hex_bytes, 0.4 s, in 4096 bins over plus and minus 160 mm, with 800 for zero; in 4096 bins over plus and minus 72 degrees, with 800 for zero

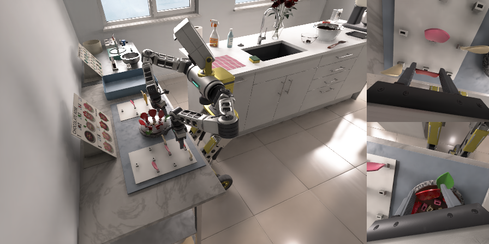R -187 806 1062, 16 97 17, 74 -1 -68, 64. L -62 811 770, 0 100 -1, -38 1 93, 58. Base. Camera 895, -3 65 76, 100 5 0

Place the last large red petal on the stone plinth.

8567A873B8087FA7916BD8018456E37FF802892821800800800
